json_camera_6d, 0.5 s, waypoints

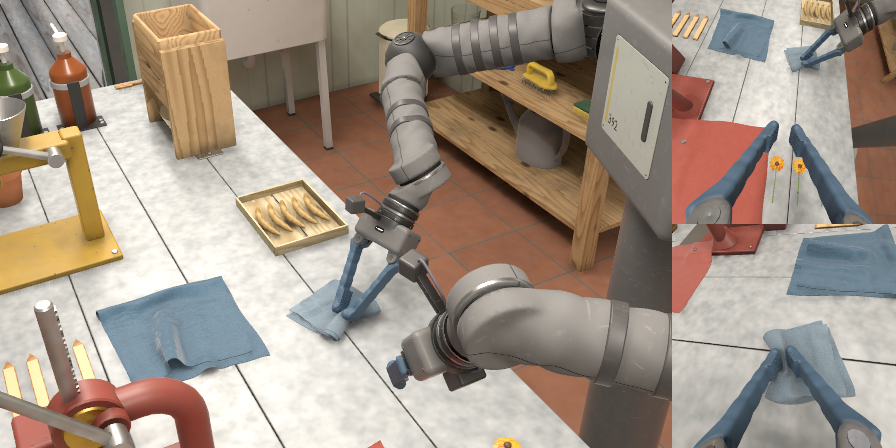R 17 138 1279, -47 88 3, -67 -39 63, 7. L 90 176 963, -24 36 90, 90 -26 35, 18. Camera 1701, -3 -83 -55
{"right": {"position": [0.017, 0.138, 1.279], "rotation": [-0.567, -0.275, -0.776, -0.675, -0.385, 0.629], "gripper": 0.007}, "left": {"position": [0.090, 0.176, 0.963], "rotation": [-0.361, -0.895, 0.260, 0.900, -0.262, 0.348], "gripper": 0.018}}

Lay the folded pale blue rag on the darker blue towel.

{"right": {"position": [0.020, 0.098, 1.243], "rotation": [-0.473, -0.207, -0.857, -0.673, -0.543, 0.502], "gripper": 0.001}, "left": {"position": [0.090, 0.176, 0.963], "rotation": [-0.362, -0.895, 0.260, 0.900, -0.262, 0.348], "gripper": 0.018}}
